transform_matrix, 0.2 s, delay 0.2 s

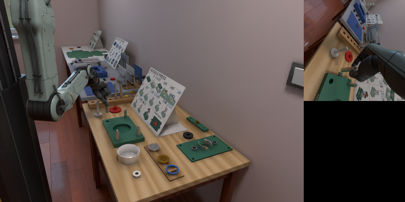R 196 419 881, 42 3 -91, -7 100 0, 5, tips 19 38 148, 22 70 150, 8 54 76, -14 52 67. Base. Camera 391 -726 1397, 6 91 -40, 100 -5 3
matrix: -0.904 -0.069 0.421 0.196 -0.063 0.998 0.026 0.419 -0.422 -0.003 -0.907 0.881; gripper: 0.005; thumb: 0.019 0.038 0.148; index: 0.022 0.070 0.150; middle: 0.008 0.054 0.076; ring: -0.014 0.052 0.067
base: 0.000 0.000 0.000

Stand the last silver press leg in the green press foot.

matrix: -0.904 -0.004 0.427 0.200 -0.007 1.000 -0.004 0.370 -0.427 -0.006 -0.904 0.861; gripper: 0.000; thumb: 0.022 0.049 0.145; index: 0.023 0.059 0.147
